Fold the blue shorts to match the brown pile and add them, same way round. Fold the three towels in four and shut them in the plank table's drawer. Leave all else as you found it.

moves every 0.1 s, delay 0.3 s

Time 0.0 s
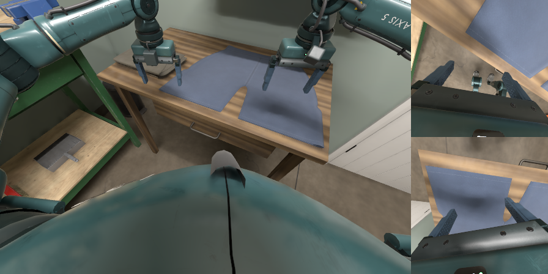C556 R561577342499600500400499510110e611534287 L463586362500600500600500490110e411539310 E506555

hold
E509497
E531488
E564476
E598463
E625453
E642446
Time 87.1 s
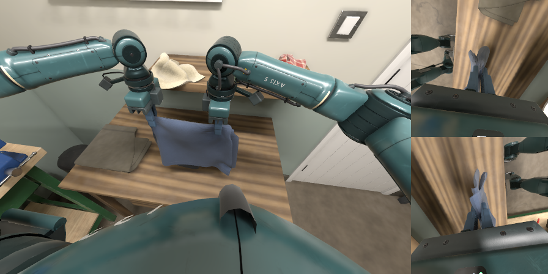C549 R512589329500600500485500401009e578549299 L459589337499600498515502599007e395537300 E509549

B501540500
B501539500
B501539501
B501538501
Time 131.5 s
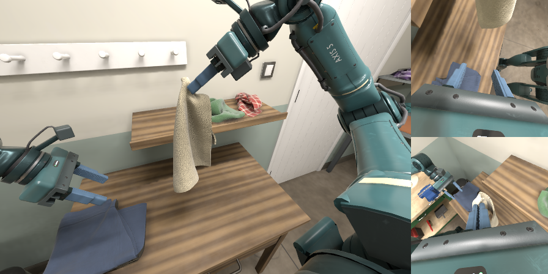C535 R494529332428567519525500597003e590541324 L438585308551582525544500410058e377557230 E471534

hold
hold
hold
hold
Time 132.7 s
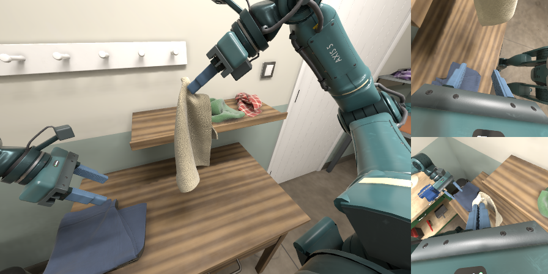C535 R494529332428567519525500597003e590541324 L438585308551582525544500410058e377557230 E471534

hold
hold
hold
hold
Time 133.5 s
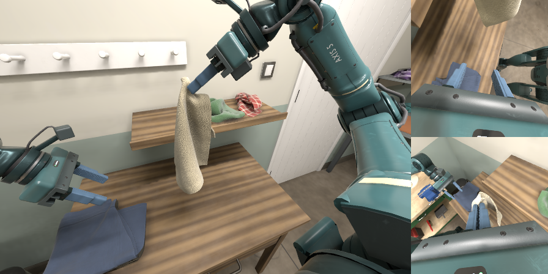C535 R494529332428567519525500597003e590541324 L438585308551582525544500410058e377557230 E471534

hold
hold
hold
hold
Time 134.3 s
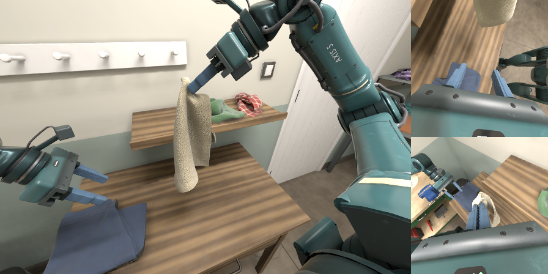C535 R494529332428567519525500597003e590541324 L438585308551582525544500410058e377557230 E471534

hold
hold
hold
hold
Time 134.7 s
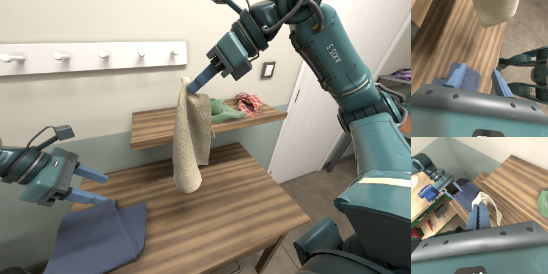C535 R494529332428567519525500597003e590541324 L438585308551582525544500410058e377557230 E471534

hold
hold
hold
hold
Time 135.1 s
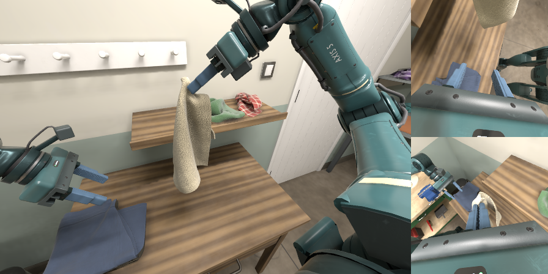C535 R494529332428567519525500597003e590541324 L438585308551582525544500410058e377557230 E471534

hold
hold
hold
hold
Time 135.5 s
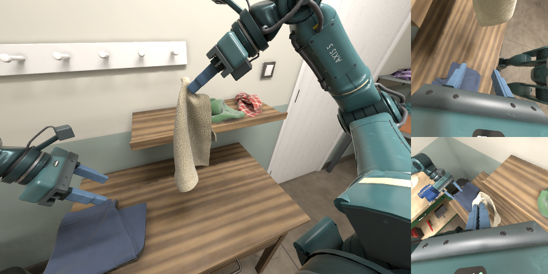C535 R494529332428567519525500597003e590541324 L438585308551582525544500410058e377557230 E471534

hold
hold
hold
hold
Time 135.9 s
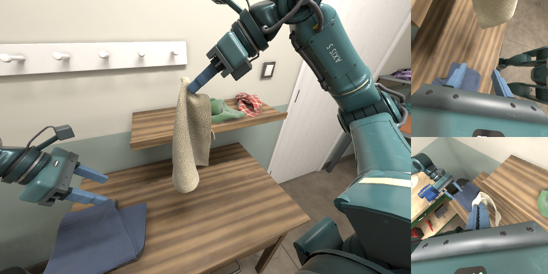C535 R494529332428567519525500597003e590541324 L438585308551582525544500410058e377557230 E471534

hold
hold
hold
hold
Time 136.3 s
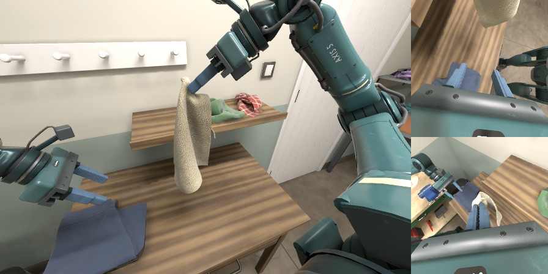C535 R494529332428567519525500597003e590541324 L438585308551582525544500410058e377557230 E471534

hold
hold
hold
hold
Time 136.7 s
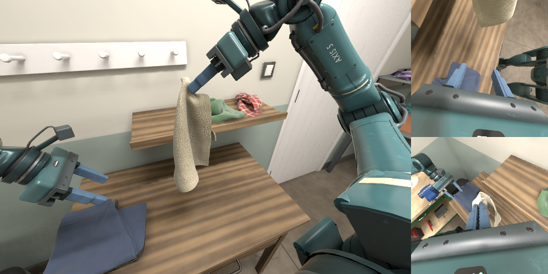C535 R494529332428567519525500597003e590541324 L438585308551582525544500410058e377557230 E471534

hold
hold
hold
hold
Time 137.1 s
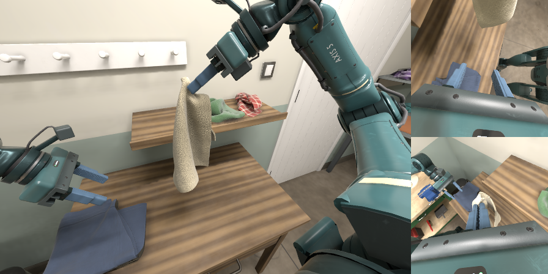C535 R494529332428567519525500597003e590541324 L438585308551582525544500410058e377557230 E471534

hold
hold
hold
hold
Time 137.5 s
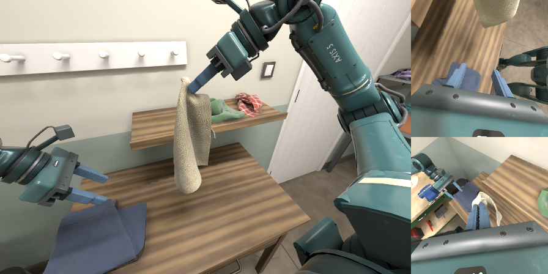C535 R494529332428567519525500597003e590541324 L438585308551582525544500410058e377557230 E471534

hold
hold
hold
hold
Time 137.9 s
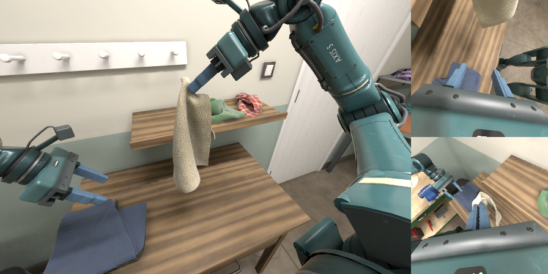C535 R494529332428567519525500597003e590541324 L438585308551582525544500410058e377557230 E471534

R508502501500502499500
R517504501499505499500
R523506501499508498500
R525507501499508498500
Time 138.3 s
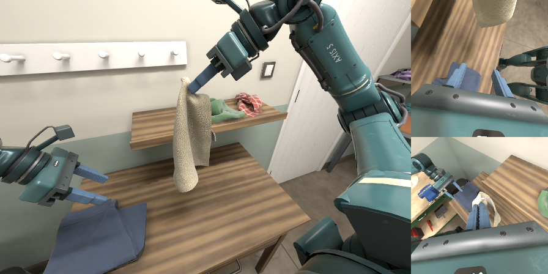C535 R495529332429567520527500596003e591541324 L438585308551582525544500410058e377557230 E471534

R527508502499509497500
R529509502498510497500
R531509502498511497500
R533510502498512497500
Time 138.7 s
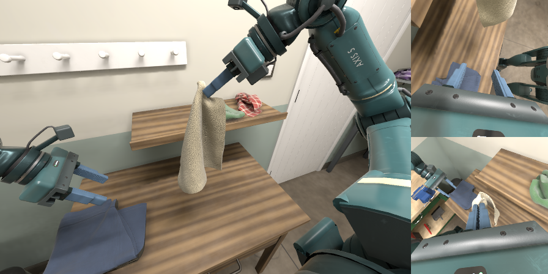C535 R506532333433570527538501593003e599542318 L438585308551582525544500410058e377557230 E471534

R534512501498512497500
R535513501498513497500
R536513501498513496500
R537513501498513496500
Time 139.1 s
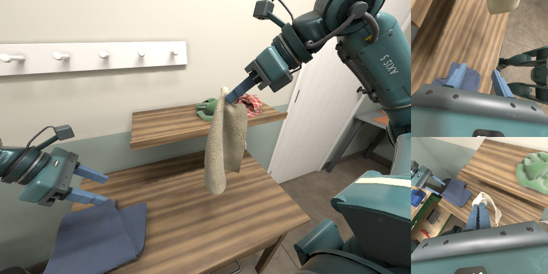C535 R521537334442573536554502584003e610543307 L438585308551582525544500410058e377557230 E471534

R538514501498513497500
R538515500498514497500e519503462
R538516500498514496500e514503464
R537516500497514497500e513502462
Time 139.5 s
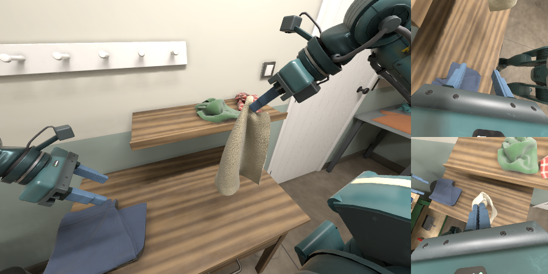C535 R535542334452576543568501574003e619543291 L438585308551582525544500410058e377557230 E471534

R537517500497513497500e510501462
R537516499497513498500
R536517498497513498500
R534518498497513498500
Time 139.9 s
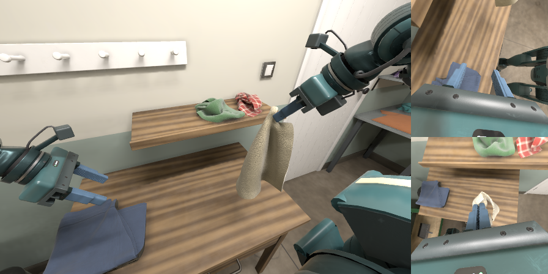C535 R550549334464580548581501559003e625544275 L438585308551582525544500410058e377557230 E471534

R533518498497513498500
R532517499497512498500
R530517499497512499500
R529517498497511499500e499504477
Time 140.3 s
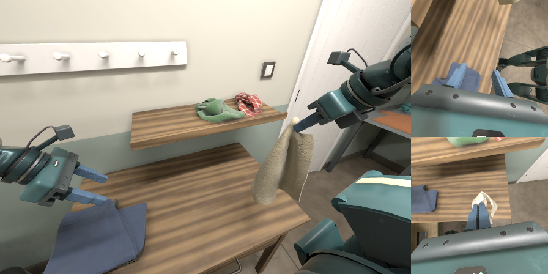C535 R567558333477583550591501541003e627544260 L438585308551582525544500410058e377557230 E471534

R527516498498510498500
R525514498498510498500
R522513498498509499500
R518511498498507499500
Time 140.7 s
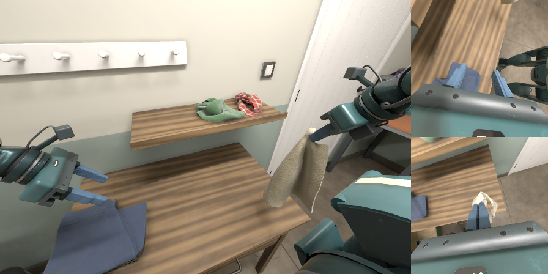C535 R577564333484585550596501529003e626545249 L438584308551582525544500410058e377557230 E471534

R511507499499504499500
hold
R500500500500501500500
hold
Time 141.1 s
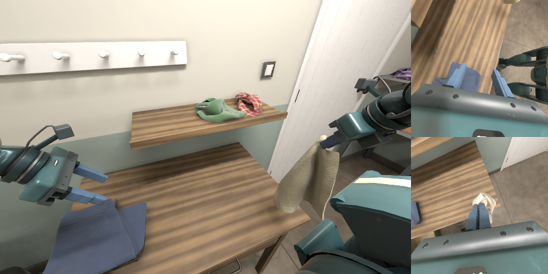C535 R584568332490587549598500519003e626545244 L438584308551582525544500410058e377557230 E471534

R500500500
hold
hold
hold
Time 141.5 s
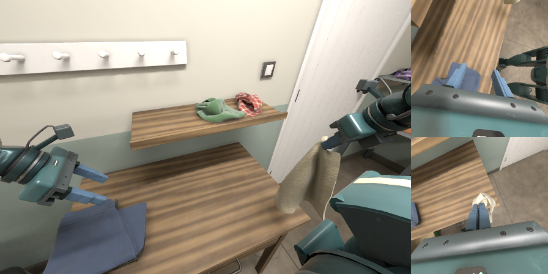C535 R585568332491587549598500519003e626545244 L438584308551582525544500410058e377557230 E471534

hold
E499502
E487516
E467540
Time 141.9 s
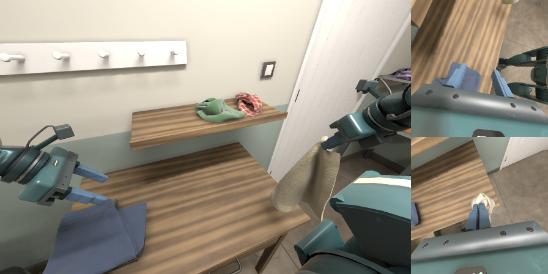C535 R585568332491587549598500519003e626545244 L438584308551582525544500410058e377557230 E471534

E448562
E444567
E458550
hold
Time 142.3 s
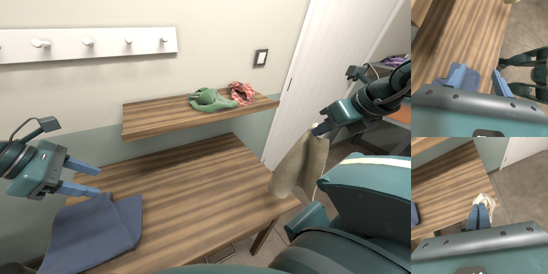C542 R573565341486587548596500529003e623542258 L430581302549582530553500415058e377554218 E465542

hold
hold
hold
hold
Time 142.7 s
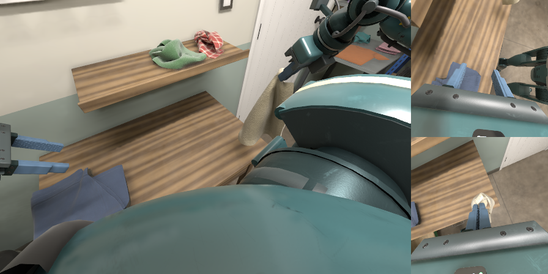C552 R556562351479587545591500542003e617538276 L420578292544582537564500423058e380550201 E457551

hold
hold
hold
hold
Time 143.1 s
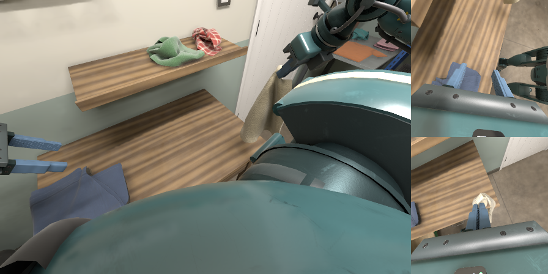C552 R556561351479587545591500542003e617538276 L420578292544582537564500424058e380550201 E457552

hold
hold
hold
hold
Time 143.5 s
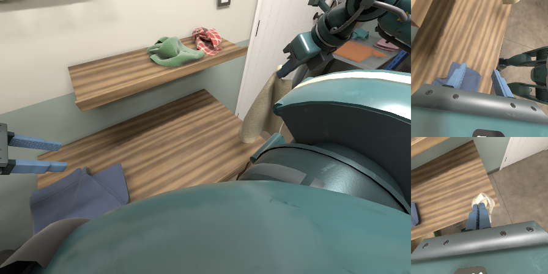C552 R556561351479587545591500542003e617538276 L420578292544582537564500424058e380550201 E457552

hold
hold
hold
hold
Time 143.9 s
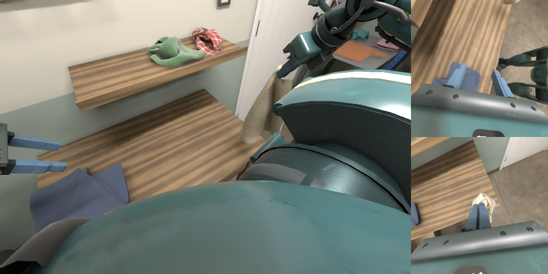C552 R556561351479587545591500542003e617538276 L420578292544582537564500424058e380550201 E457552

hold
hold
hold
hold
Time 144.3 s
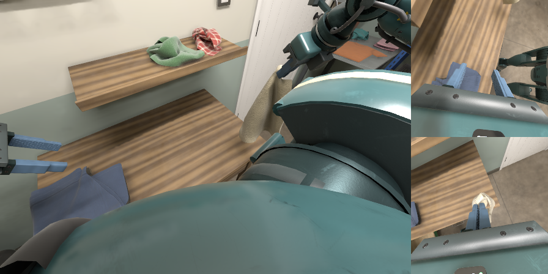C552 R556561351479587545591500542003e617538276 L420578292544582537564500424058e380550201 E457552

hold
hold
hold
hold
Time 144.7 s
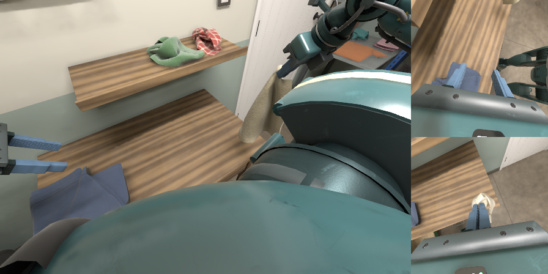C552 R556561351479587545591500542003e617538276 L420578292544582537564500424058e380550201 E457552

hold
hold
hold
hold
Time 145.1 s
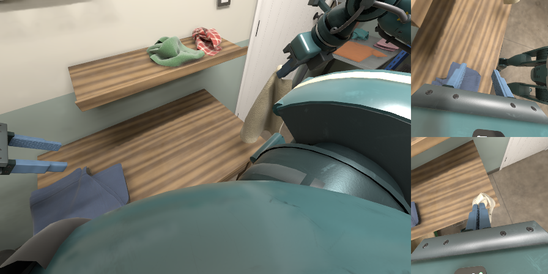C552 R556561351479587545591500542003e617538276 L420578292544582537564500424058e380550201 E457552

hold
hold
hold
R497508502
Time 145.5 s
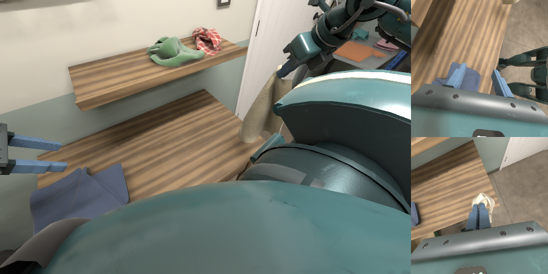C552 R556561351479587545591500542003e617538276 L420578292544582537564500424058e380550201 E457552

R494516503500500500500
R491521504500499500500
R490521504e500502506
R488521505500498500500e500502509
R485521505500498500500e499500513
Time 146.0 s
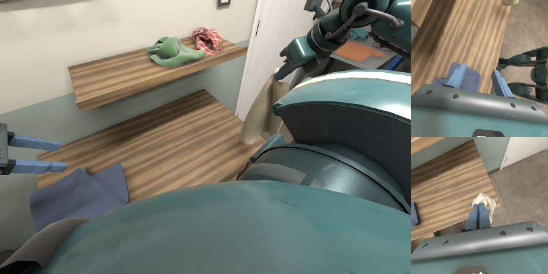C552 R554566352479587545590500543003e617537277 L420578292544582537564500424058e380550201 E457552

R482520505500497500500e497499518
R478518505499497500500
R474517505499496499500
R471517505499496499500
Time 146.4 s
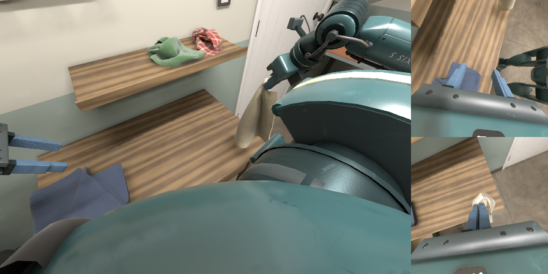C552 R549575354478587544589500545003e617538283 L420578292544582537564500424058e380550201 E457552

R468517505499496499500
R468518505499496500500
R469520505499496500500
R471522505499496499500
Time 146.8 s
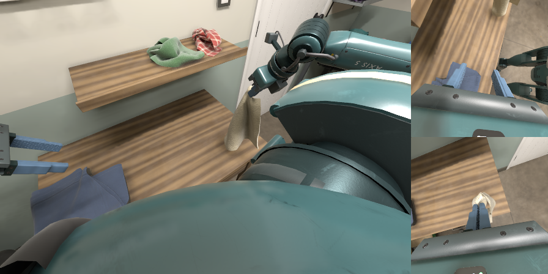C552 R537583357476588542586500550003e613537297 L420578292544582537564500424058e380550201 E457552

R472524504499495499500
R472526504499495499500
R473527505498496499500
R472527505498496499500
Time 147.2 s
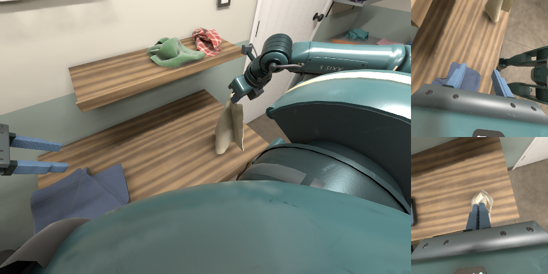C552 R524592359475589539583500555003e606537312 L420578292544582537564500424058e380550201 E457552

R473528504499496499500
R473528504499495499500
R473528504499496499500
R472526505499496500500
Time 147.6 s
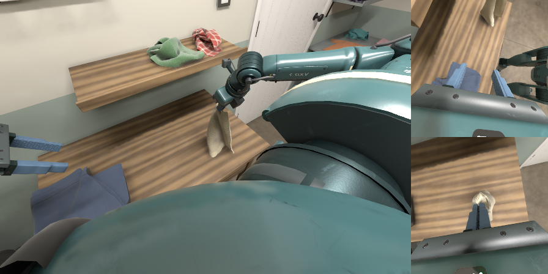C552 R513603361474590535580500560003e596540325 L420578292544582537564500424058e380550201 E457552

R473527504499496499500
R474526504499496499500
R475526504499497499500
R476525505499497499500
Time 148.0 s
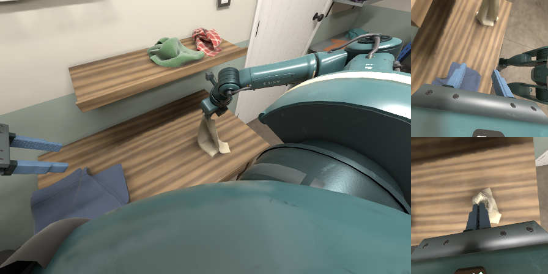C552 R500617364473591531576500565003e585545335 L420578292544582537564500424058e380550201 E457552

R476524504499497499500e471508514
R476523504499497499500e472509512
R476522504499497500500e472510510 L500500500
R478522503e475512507
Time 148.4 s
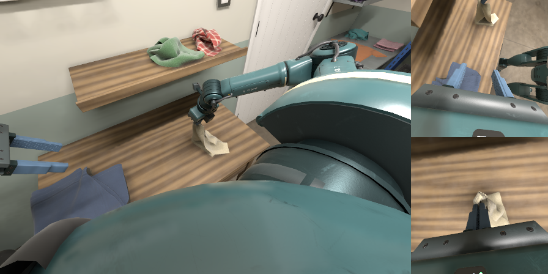C552 R490626365474592529574500568003e572550341 L420578292544582537564500424058e380550201 E457552

R479520504500499500500
R480519503
R481517503
R482516503
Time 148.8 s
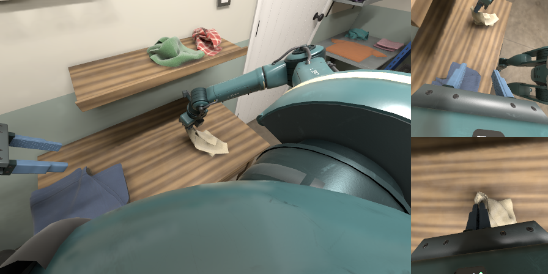C552 R481636367474593527572500570003e561554345 L420578292544582537564500424058e380550201 E457552

R483515503
R486513502
R491507501
R497502501
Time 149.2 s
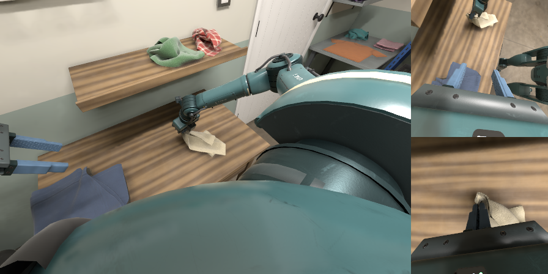C552 R473643369474593527572500570003e552559346 L420578292544582537564500424058e380550201 E457552

hold
hold
hold
hold
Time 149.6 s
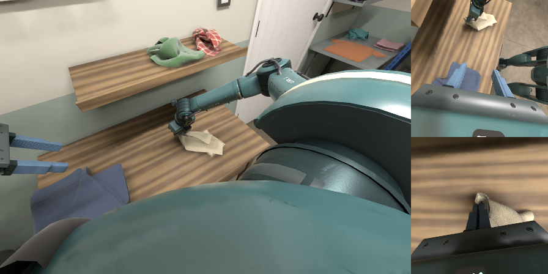C552 R470646369474593527571500570003e550561346 L420578292544582537564500424058e380550201 E457552

E502500
E516500
E536500
E549500
E542500
hold
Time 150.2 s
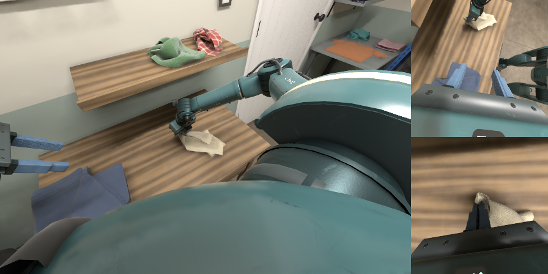C552 R474646370475593528574500568003e553561344 L422578295545582536562500422058e379550205 E459552

hold
hold
hold
hold
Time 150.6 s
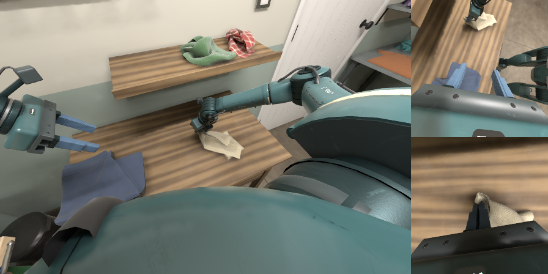C552 R497646373479593532584500555003e571561334 L433578307550582528549500413058e377550225 E468552

hold
R501494492499502500500
R503487484499504500500
R504483480499505500500
R504482479499506499500
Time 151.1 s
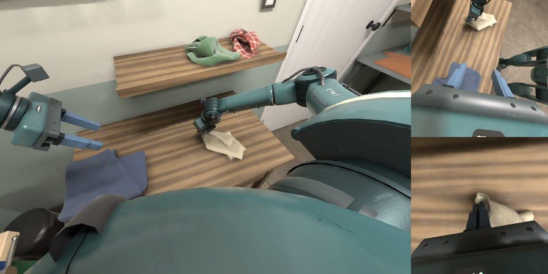C552 R498645372480593532585500553003e573560334 L434578307550582528548500412058e377550226 E468552

R503480478498507499500
R502478478498507499500
R501477479498508499500
R500476481497510499500e501491502
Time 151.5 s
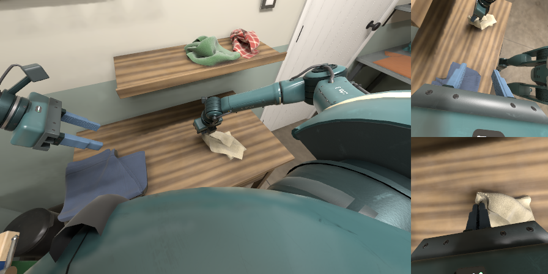C552 R500637363484593532589500546003e577558333 L434578307550582528548500412058e377550226 E468552

R499475482496512499500e499491503
R498475481496513499500e496491504
R497474481496513499500
R497473482496513499500
